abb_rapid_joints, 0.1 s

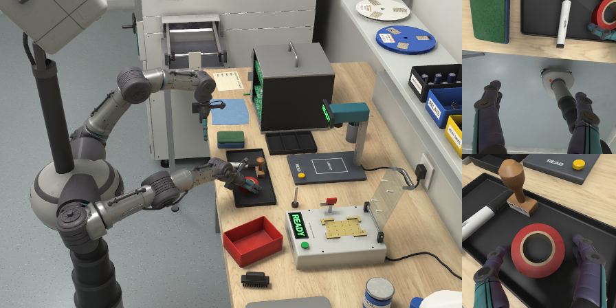R joints 99 -23 36 32 -41 -27 100, 506 127 924, 57 41 -71, 59 -81 0, 79, tips 0 -45 96, 8 45 97, -8 45 97. L joints 146 1 -20 76 10 -71 70, 380 270 1045, 0 0 -100, 0 -100 0, 83, tips 0 50 96, 8 -49 97, -8 -49 97. Torso joints 297. Camera 275 -1285 2121, 10 79 -60, 99 -12 1
T_ROB_R: MoveAbsJ [99.5,-23.5,35.9,31.7,-41.2,-27.1,100.2], vmax, fine, tool0;
T_ROB_R: g_MoveTo 78.5;
T_ROB_R: Set_thumb [0.0,-45.2,96.1];
T_ROB_R: Set_index [7.6,44.7,97.2];
T_ROB_R: Set_middle [-7.6,44.7,97.2];
T_ROB_L: MoveAbsJ [145.9,1.3,-19.5,76.1,10.3,-71.3,69.6], vmax, fine, tool0;
T_ROB_L: g_MoveTo 83.2;
T_ROB_L: Set_thumb [0.0,50.0,96.0];
T_ROB_L: Set_index [7.6,-49.4,96.7];
T_ROB_L: Set_middle [-7.6,-49.4,96.7];
Set_torso [297.4];

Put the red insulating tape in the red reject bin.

T_ROB_R: MoveAbsJ [99.0,-23.6,35.6,31.4,-41.3,-26.8,100.3], vmax, fine, tool0;
T_ROB_R: g_MoveTo 70.0;
T_ROB_R: Set_thumb [0.0,-40.3,96.0];
T_ROB_R: Set_index [7.6,41.3,97.1];
T_ROB_R: Set_middle [-7.6,41.3,97.1];
